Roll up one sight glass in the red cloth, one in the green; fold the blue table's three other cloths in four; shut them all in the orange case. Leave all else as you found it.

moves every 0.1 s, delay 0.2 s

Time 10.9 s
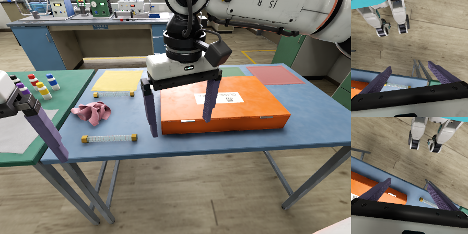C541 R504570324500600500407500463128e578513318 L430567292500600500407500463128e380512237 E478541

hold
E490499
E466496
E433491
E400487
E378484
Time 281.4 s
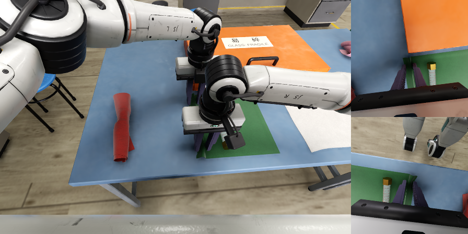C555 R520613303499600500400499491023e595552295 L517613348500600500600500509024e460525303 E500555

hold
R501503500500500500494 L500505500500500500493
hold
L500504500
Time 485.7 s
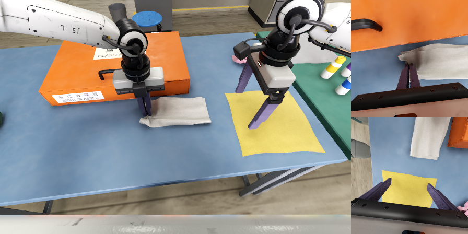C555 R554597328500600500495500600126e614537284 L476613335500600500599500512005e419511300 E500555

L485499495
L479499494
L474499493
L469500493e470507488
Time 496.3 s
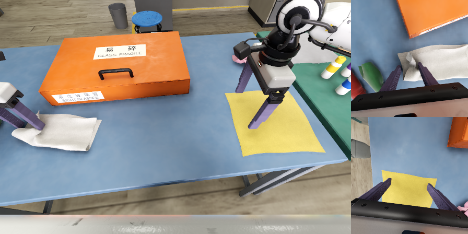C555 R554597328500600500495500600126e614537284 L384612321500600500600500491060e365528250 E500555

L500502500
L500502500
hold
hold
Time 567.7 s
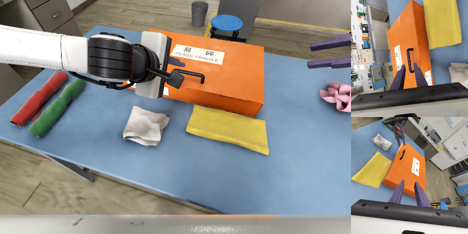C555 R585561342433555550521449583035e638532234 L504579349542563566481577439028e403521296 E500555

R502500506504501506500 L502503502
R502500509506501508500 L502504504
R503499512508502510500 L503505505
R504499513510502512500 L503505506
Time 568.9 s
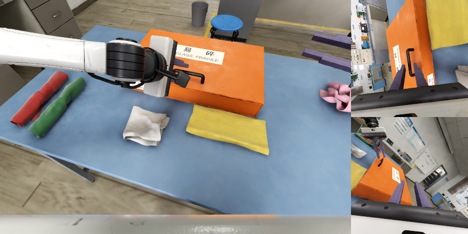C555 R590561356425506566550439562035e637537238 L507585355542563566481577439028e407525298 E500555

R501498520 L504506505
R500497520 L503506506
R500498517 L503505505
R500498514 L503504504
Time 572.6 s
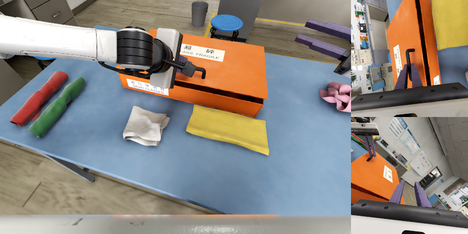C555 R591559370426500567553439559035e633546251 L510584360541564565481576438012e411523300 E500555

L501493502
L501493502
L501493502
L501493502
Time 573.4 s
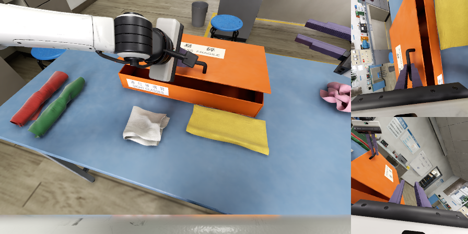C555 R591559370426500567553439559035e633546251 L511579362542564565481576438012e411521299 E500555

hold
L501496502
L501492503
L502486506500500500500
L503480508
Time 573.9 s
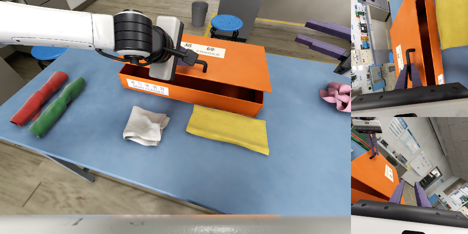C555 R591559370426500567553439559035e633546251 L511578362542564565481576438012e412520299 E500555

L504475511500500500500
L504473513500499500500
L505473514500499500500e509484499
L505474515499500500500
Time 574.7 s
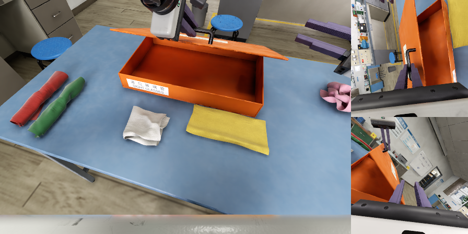C555 R591559370426500567553439559035e633546251 L514558370541568562480572434012e417509299 E500555

L506478520499499500500
L506479521499499500500
L507480522499499500500
L507481523499499500500
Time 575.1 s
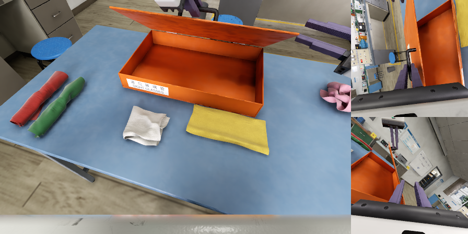C555 R591559370426500567553439559035e633546251 L516548378540570559479570432012e423507300 E500555

L506484521499499500500
L505487519499499500500
L504491514
L502496509500499500500
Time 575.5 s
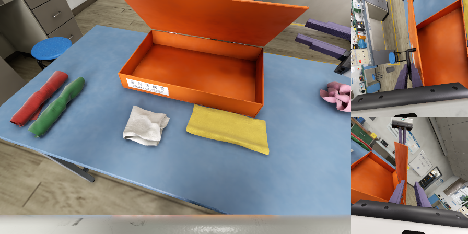C555 R591559370426500567553439559035e633546251 L518540386539572557478568430012e434506301 E500555

L501499505
hold
hold
R498500502 L500501502
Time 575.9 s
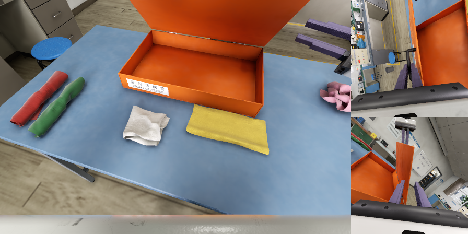C555 R591559370426500567553439559035e633546251 L519538389539573557478567429012e439506301 E500555

R496500505
R492500508501500501500
R488501511
R486501513
R485500514
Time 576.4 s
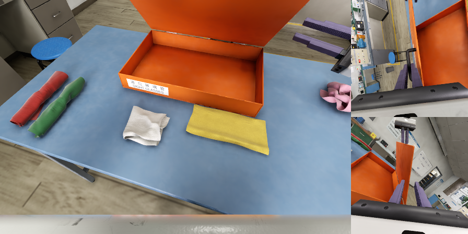C555 R589559372426500567553439559035e633547253 L519538389539573557478567429012e439506301 E500555

R485501513
R487501512e495500511
R490500510
R491500508
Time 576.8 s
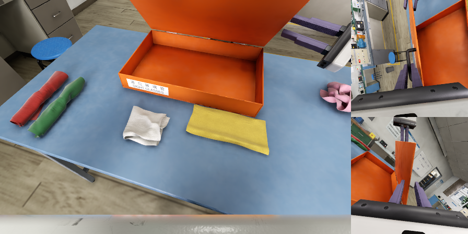C555 R583559377425499567553439559035e630549258 L519538389539573557478567429012e439506301 E500555

R494501506
R497500504
R499500502
hold
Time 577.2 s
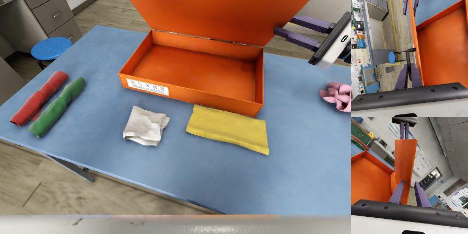C555 R579559381425499567553439559035e628549262 L519538389539573557478567429012e439506301 E500555

R500500500
hold
hold
hold
L500501502501500500516
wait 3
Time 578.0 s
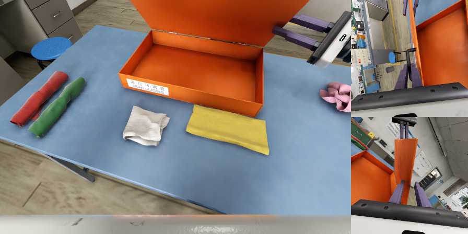C555 R578559382426499567553439559035e628549262 L519538389539572557478567429012e439506301 E500555

hold
hold
hold
hold
hold
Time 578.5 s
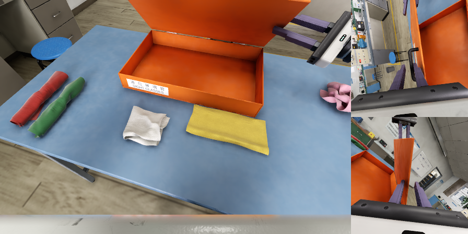C555 R578559381426499567553439559035e628549262 L519538390539572557478568430028e439506301 E500555

R500501500500500499490
R500501499500500499484
R499501499 L499501501499499500500
R499501499 L499500500
R500500500 L499498498
R500501499 L497495495
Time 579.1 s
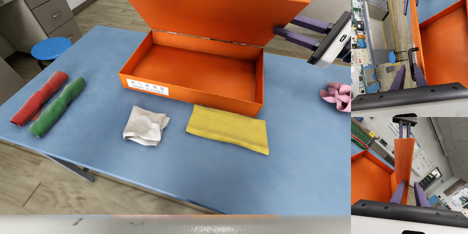C555 R578560381425500566553439559021e628549262 L519538390539572557479567429028e439506301 E500555

L494490492
L492486489
L492484487
L492484487
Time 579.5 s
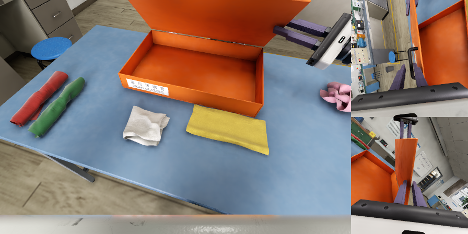C555 R578560380425500567553439559019e629549261 L518536388539573557479567429028e437504301 E500555

L493486488
L493488491
L495492494
L497494496
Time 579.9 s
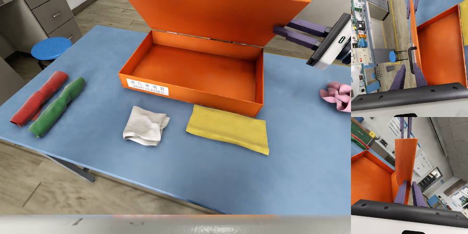C555 R578560380425500567553439559019e629549261 L514529382539572557479567429028e432500299 E500555

hold
hold
hold
R500499501499501500500 L496503498499499499503
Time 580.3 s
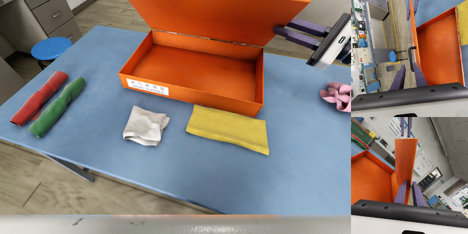C555 R578560380425500567553439559019e629549261 L513526380539573557479567429028e430499298 E500555

R500499503499501501503 L490505495498496499506
R501497505498502502500 L481509492498492499500
R502496507497503503500 L475513488497489498509
R502496509496503504500 L467517485495487497500
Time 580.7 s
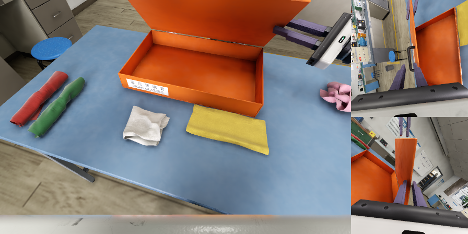C555 R578560381426500567553440559019e629549261 L510528379537573557483566427028e425499297 E500555

R502496511496503505500 L463518483494485496503e468497488
R502496511496504505500 L462519482494484496500
R503496511495504505500 L462520482494484496503
R503496511495504505500 L461520483494484496500
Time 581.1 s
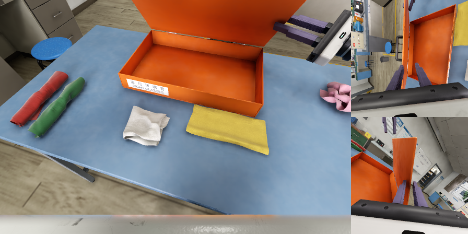C555 R579558384428500570559447561023e628548263 L495535372529575559502561421040e412498292 E500555

R503497511495504504500 L459520484494484496503
R503498511496503504503 L458520486494485495500
R503498511496503505500 L456519489495487495503
R503499511496503505500 L456520491495488494500
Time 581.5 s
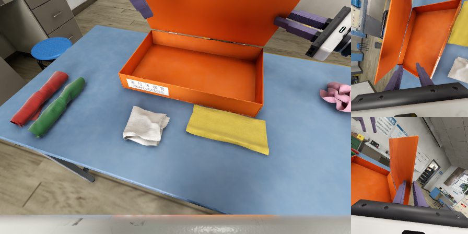C555 R580556387431500573564454561023e628548264 L480542365521578559522555420046e402500288 E500555

R503500511496503504504 L455519492494488493503e470512479
R503500511496504504500 L454518493494488493500
R503500512495504504500 L455518493495488493503
R502500511495503505500 L455520492495488493500
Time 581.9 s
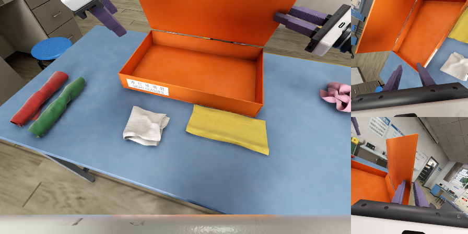C555 R581555391433499575569462561027e626548266 L461551361517581557543546422052e388505280 E500555

R503499511496503505500 L454519493495488493500
R503500511496503504500 L454519493495488493500
R503500511496503504503 L455520493495488493504
R503501511496503504500 L456521493495488493500
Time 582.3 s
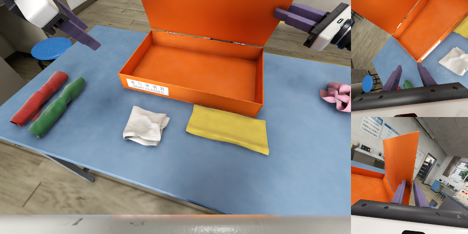C555 R582555395437500577574471561027e625547269 L441559358516583554561534429055e377513269 E500555

R503502512496504505504 L456520494496488493500e486512475
R503502512496504505500 L455521494496488494500
R503503512496503505505 L455521494496488494503
R503502511496503505500 L456522494496488494500
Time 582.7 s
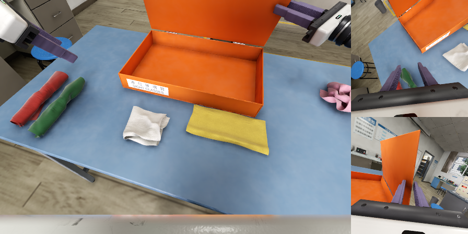C555 R583554400440500580578479559027e623547271 L421568354516584551576522439059e369520258 E500555

R503502511496504504500 L457522494496488494500
R503503511497504504500 L459521494496489495500
R503502511497503505500 L462521494497490495500
R503502510497503505500 L468521494498492496500
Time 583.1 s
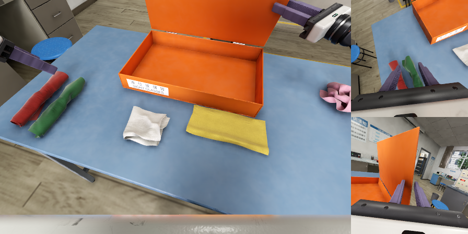C555 R585555404443500582582488556032e621547274 L402577352515586549588511453062e365526249 E500555

R502501509497503504503 L473521493499493497500
R502503508498503503500 L477520493499495498500
R503503508498503503500 L479519492499496498500
R502503507498502503500 L482518493499496498500
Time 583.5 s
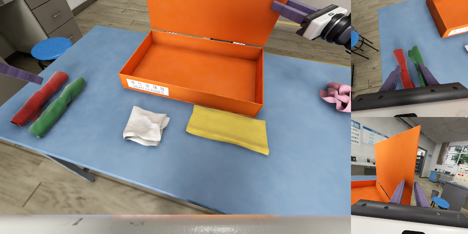C555 R585556408447500585585496553032e619548276 L387586349515587548593504464062e364529243 E500555

R502502506498502502500 L485515494
R501501505499501502500 L490510496500498499500
R501501503499501501500 L494506498
L497503499
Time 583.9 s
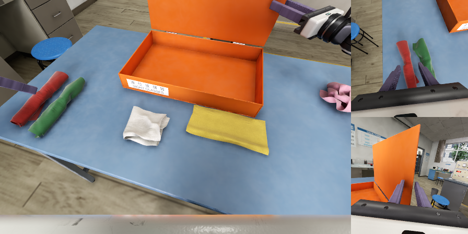C555 R586557411449500586586501551036e618548278 L379594346515587547595500469062e363531239 E500555

R500500501 L499501500
hold
hold
hold
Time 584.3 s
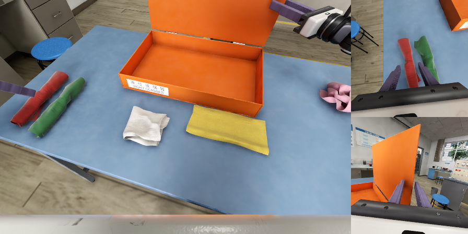C555 R587557412450500587587502550036e617548279 L378596345515586548596500470062e363531238 E500555

R500500501500500501500
R501501502
R501502503499501501500
R501502504499501502500
R501502505499501503500
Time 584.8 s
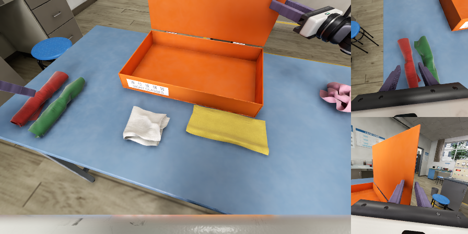C555 R587557412450500587587503550036e617548279 L378596345515587548596500470062e363531238 E500555

R502503506499502503500
R502503506498502502500
R502503506498502502500
R502503506499501503500
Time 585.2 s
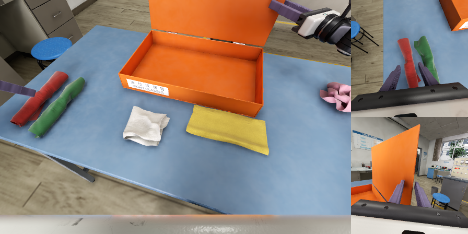C555 R587558414452499588587507548036e615549280 L378596345515587548595500470062e363531238 E500555

R502503505499501503500
R501504505498502502500
R501504505498502502500
R501504506499501503500
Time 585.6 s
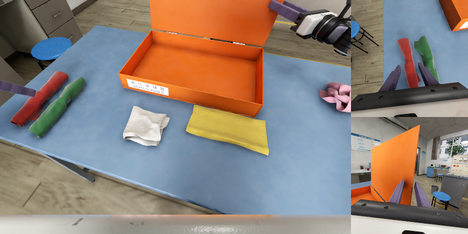C555 R588559416454500589588512546035e613549282 L378596345515587548595500470062e363531238 E500555

R502504506499501503500
R501503505499502502500
R501502505499502502500
R501502504499501502500
